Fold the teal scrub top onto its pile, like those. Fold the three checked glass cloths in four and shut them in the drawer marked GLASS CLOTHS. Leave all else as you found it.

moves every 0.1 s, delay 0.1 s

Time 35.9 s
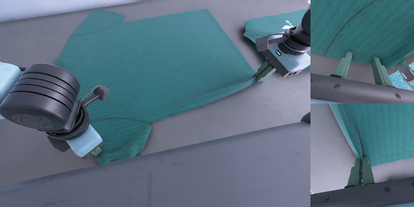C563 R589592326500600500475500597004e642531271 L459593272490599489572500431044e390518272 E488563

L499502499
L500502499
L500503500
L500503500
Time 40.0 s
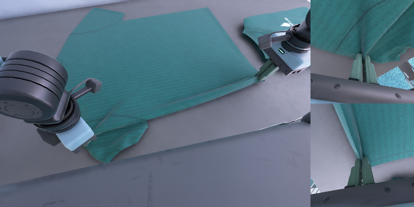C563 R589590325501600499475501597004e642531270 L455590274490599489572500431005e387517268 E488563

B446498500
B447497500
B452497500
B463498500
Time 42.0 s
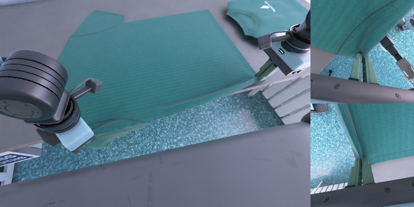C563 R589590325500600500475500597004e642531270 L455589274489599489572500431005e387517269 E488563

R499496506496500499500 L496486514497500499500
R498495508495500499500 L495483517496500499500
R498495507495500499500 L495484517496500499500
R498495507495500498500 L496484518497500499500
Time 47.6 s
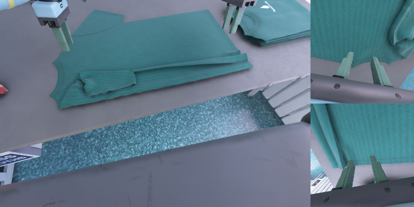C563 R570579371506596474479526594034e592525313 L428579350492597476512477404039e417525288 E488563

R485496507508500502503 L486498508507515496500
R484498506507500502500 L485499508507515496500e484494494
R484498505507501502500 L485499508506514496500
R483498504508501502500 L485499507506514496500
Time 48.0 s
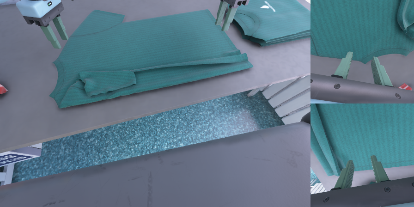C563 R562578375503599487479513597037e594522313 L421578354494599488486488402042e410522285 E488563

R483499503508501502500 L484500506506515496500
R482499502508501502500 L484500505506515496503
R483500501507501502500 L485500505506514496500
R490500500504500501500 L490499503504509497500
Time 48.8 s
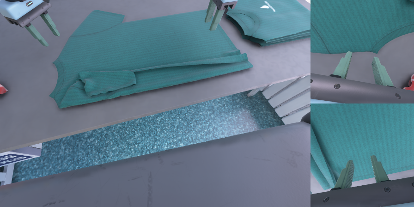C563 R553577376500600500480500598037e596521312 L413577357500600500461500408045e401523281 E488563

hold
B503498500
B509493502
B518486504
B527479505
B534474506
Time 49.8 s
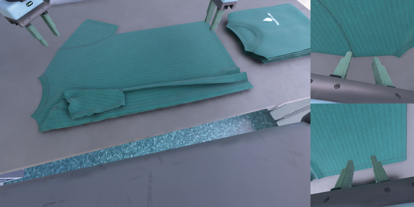C563 R553577376500600500480500598037e597521315 L413577357500600500461500408045e402523283 E488563

B535473507
B529478506
B521484504
B512491502
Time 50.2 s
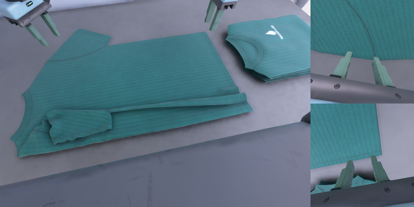C563 R553578375500600500480500598037e596521312 L413578356500600500461500408045e402523281 E488563

hold
hold
hold
hold
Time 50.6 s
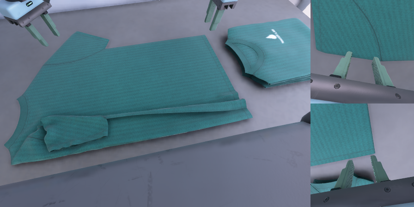C563 R553577376500600500480500598037e596521312 L413577357500600500461500408045e401523281 E488563

hold
hold
hold
R499509504 L496509503
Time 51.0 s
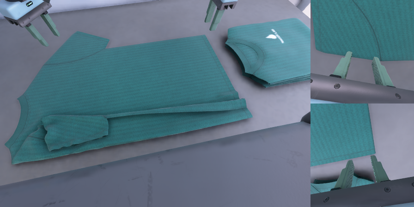C563 R553577376500600500480500598037e596521312 L413577357500600500461500408045e401523281 E488563

R498519508 L492519507
R498524508 L492524507
R498523507 L495523506
R499523504 L496523503
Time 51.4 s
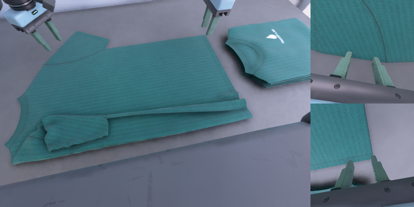C563 R553587379500600500480500598037e592526314 L410587359500600500461500408045e404529283 E488563

R499522502 L498522502
R500513501 L499514501
R500504500
hold
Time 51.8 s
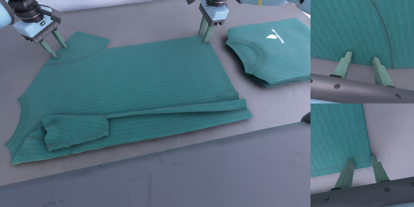C563 R552593379500600500480500598037e592529314 L410593360500600500461500408045e405532283 E488563

hold
hold
R500501500 L500501500
R500503500 L500503500
R500504500 L500504500
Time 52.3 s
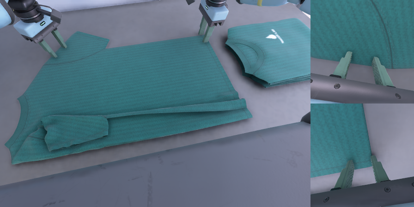C563 R552593379500600500480500598037e592530314 L410593360500600500461500408045e405533283 E488563

R500503500 L500503500500500500497
R500503500 L500504500500500500496
R500504500
L500504500500500500503
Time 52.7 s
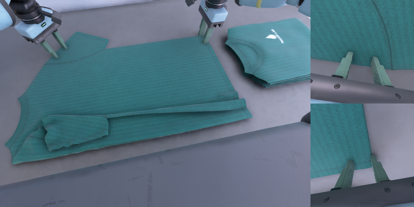C563 R552594379500600500480500598037e592530314 L410594360500600500461500408041e405533284 E488563

hold
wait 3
R500503500500500500495 L499504499499500500494
R500504499
R501504498500500500490 L499504498500500500490
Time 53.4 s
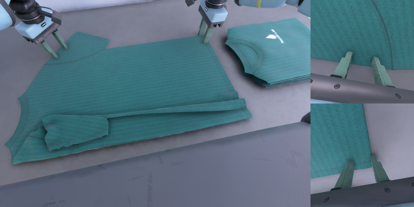C563 R552594379500600500480500598032e592530314 L410594360500600500461500408038e404533283 E488563

L499504498
R501504499500500500497 L499504497499500500493
R501504498 L498504497
R501504498500500500495 L498504498500499500495
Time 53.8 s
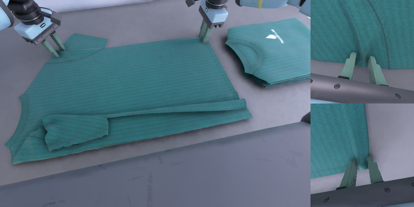C563 R552594379500600500480500598024e592530314 L409594359500600500461500408027e403533283 E488563

R501504498 L498504497
R501504498500500500495 L499504497499500501494
R501504497 L499504498
R501504498499500500496 L499504498499500500494
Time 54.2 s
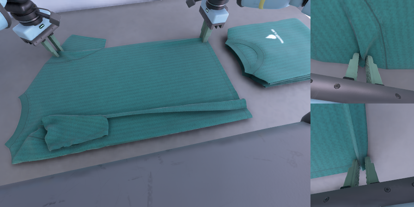C563 R553594378500600501480499598014e594530314 L409594358500600500462500408016e402533282 E488563

R501504498 L498504497
R500504498500500500497 L498504497500500500497
R501504497 L498504497
L498505497
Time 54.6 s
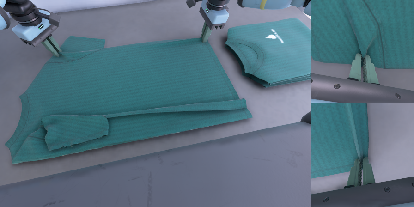C563 R553594377500600500480499598005e595530313 L409594357501600501462501408007e400533281 E488563

R501504498
R500504498 L498504498
hold
hold
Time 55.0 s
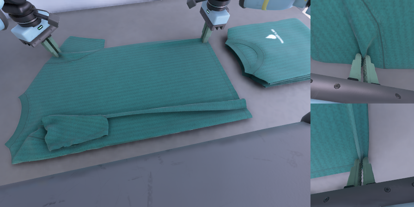C563 R553594376500600501480499598005e595530313 L408594357501600501462501408007e399532280 E488563

R501504499
L499505499
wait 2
R501499496501500500500 L499496493500500501500
R502493493503501501500 L500487487502500501500
R503488491505501501500 L501481485503500501495
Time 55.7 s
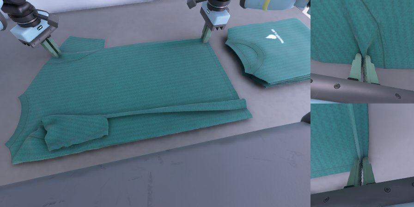C563 R553593375500600502480498598005e599529311 L408592354500600501462501408006e395530277 E488563

R503486491505500501500 L503480484503500501500
R502488491504500501500 L503481485503500501500
R502489491504500501500 L502482485503500501500
R502489491504500501500 L502482484503500501500
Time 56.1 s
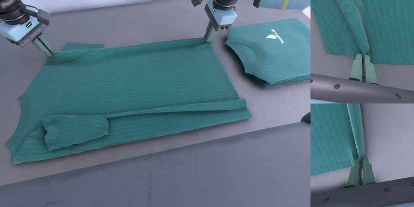C563 R554588371498600509481491598005e606526308 L410584348498600507462505408004e387526270 E488563

R502490490504500501500 L503482483503500501500e486488484
R502490490505500501500 L503483483503500500500e486487482
R503490490506500501500 L503483482504500500500e486491483
R503490489506500501500 L504483481504500501500e488492482
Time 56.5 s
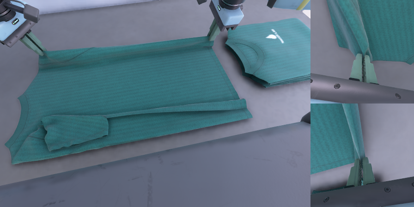C563 R555583367497599517481483597005e613525304 L411576340497599512462510408004e380521262 E488563

R503491488506500501500 L504484481504500501500
R502492489506500501500 L504485482504500501500
R502496489505500501500 L504490481504501501500
R503498490505500501500 L504496481505501501500
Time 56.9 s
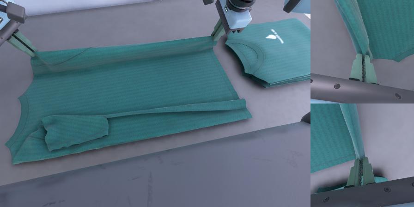C563 R556580362495596526482474595005e619524299 L413569332495598519461515409004e375519255 E488563

R503501489506500502500 L503503481504500500500
R502505489506500502500 L503510482504500500500
R502508489505500501500 L504515483504500501500
R502510490505500501500 L504518482504500501500
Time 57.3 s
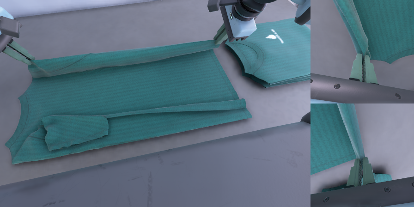C563 R557580357493594533482466592005e624525295 L414571325495597525461521410004e371521249 E488563

R502511490506500501500e511503490 L504519482504500501500
R502510490506500501500 L504518482504500501500e493506486
R502509490505500501500 L503517482504500500500
R503509489505500501500 L503516483504500500500
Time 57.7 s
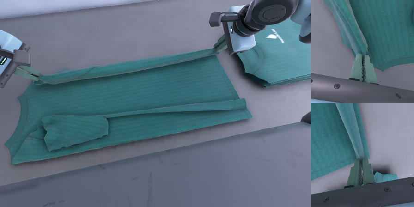C563 R558585352492590542483457588005e629527290 L416579316493595532460527412004e367524241 E488563

R503509489505500501500 L504517483504500501500
R502508490506500501500 L504515483504500501500
R502509490506500501500 L503515482504500501500
R502509490505500501500 L503516482504500501500
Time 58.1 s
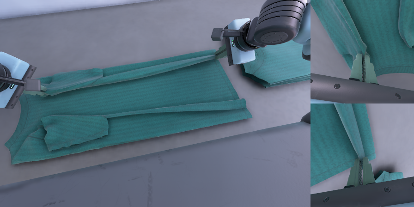C563 R559589348490586550484449584005e633530286 L417586308492592538460531414004e364528236 E488563

R502508491505500501500 L503516484504500501500
R501505494503500501500 L502509490
hold
L499501500
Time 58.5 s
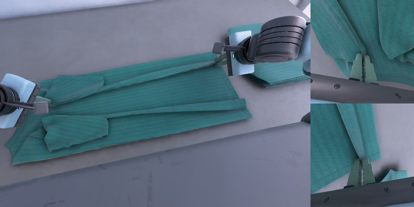C563 R559591345489583555484444581005e634532284 L418591303491590542460535415004e363531233 E488563

hold
hold
L500500500
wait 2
L500500500500500500510
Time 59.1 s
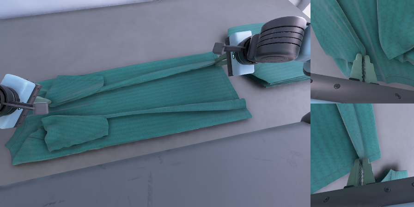C563 R559591345489583555484444581005e634532284 L418591303491590542460535415004e363531233 E488563

R500499500500500500510 L500499500501500499512
R501497500 L501497500
R501495499501499500515 L501496499500501500508
R500495499 L501495499500501500500
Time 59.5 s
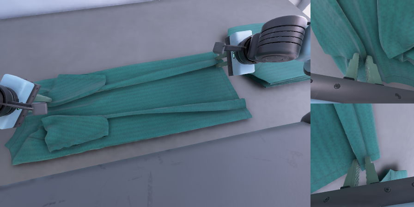C563 R560590345489583555484444581022e635532283 L419591303491590542460536416022e363531232 E488563

R500494499500500499504 L501494499501500500505
R501492496 L501492497
R502490493500500500504 L501489495500500500504
R502488490 L501485494
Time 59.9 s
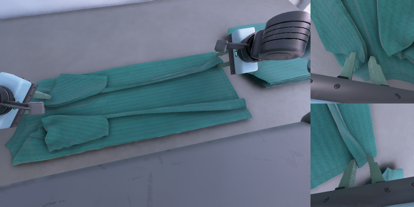C563 R560587343489583555483444581031e636531282 L419588301492590543460536416033e363530231 E488563

R503487489 L501484494500499499500
R502488492498504500500 L501485495498496498500e500491499
R501490496495508501503 L501487497497492498500e502490506
R500491498493510502500 L501488499496489497500e503492510
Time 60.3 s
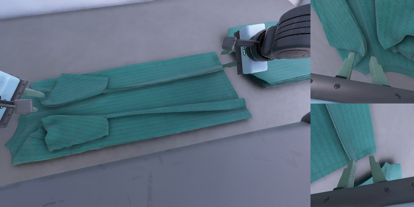C563 R561582339491584554487445583034e636529281 L419581299492591541464536414033e363527231 E488563

R501492499491512502500 L501489499495487496503
R501492499491512502500 L501490499494486496500
R500492499491512502500 L502490499494485495500
R500492500491513502500 L503490499495485495500
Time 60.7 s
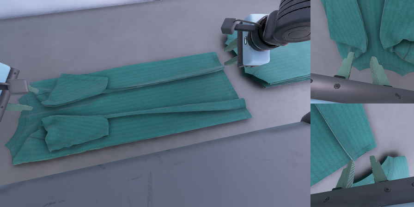C563 R561579339496590544504456590034e633527285 L420576299490594532484530406036e365524235 E488563

R500492500491513502503 L503490499495486496500
R499493501491513502500 L503491499494486496500
R498494502491513502500e490490510 L504491500494486496500e505492510
R498493503491512502500 L505491500495486496503e505490509
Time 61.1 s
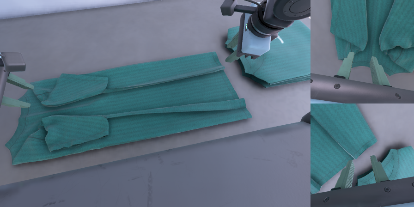C563 R561575339500595531524470592037e629523289 L422572298490597521507522403036e367521239 E488563

R498493504491512502500 L505492499495486496500
R497494506491513502500 L506493499494486495500
R497496507490513502503 L506493500494486495500
R496496508491512502500 L506493501495486496500
